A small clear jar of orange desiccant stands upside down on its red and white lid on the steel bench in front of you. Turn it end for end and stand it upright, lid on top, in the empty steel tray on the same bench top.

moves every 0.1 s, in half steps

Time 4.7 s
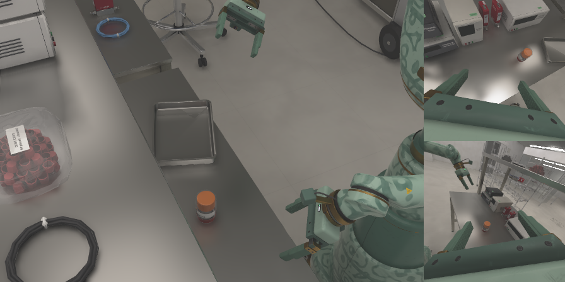C547 R513696519480524405415447505099e592666591 L538732399439578512519500598110e642685404

Re501524514 Le501540496
Re500524516 Le501540496
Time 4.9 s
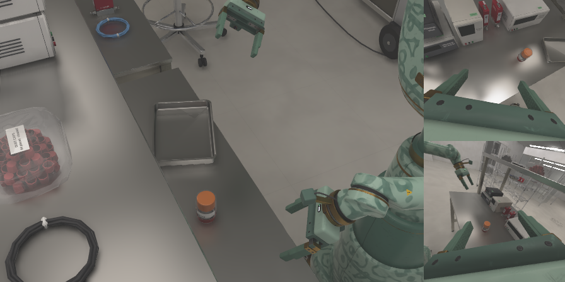C547 R513696519480524405415447505099e592668593 L538732399439578512519500598110e642689404

R501498499e500524516 Le500542494
Re498524514 Le498542493
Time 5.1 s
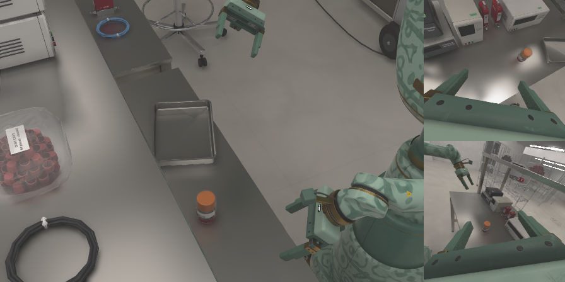C547 R513696519480524405415447505099e592671594 L538732399439578512519500598110e642693403

Re498524514 Le497542495
Re498524514 Le497542495
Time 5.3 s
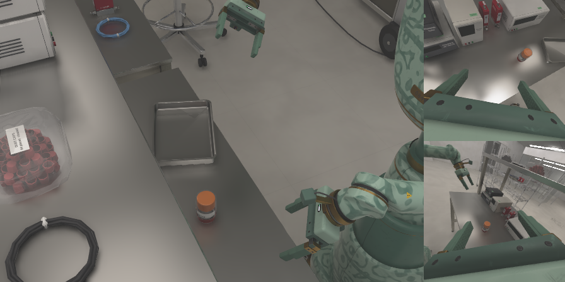C547 R513696519480524405415448505099e592673596 L537732399439578512519500598110e642698403

Re497524513 Le495542493
Re497524513 L501498499e495540493
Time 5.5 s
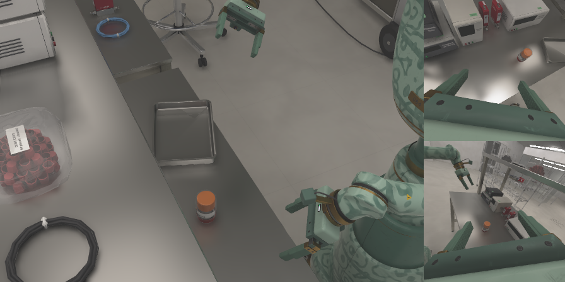C547 R513696519480524405415448505099e591676597 L537732399439578512519500598110e641702402

Re498524511 Le493540493
Re496524510 Le490540494
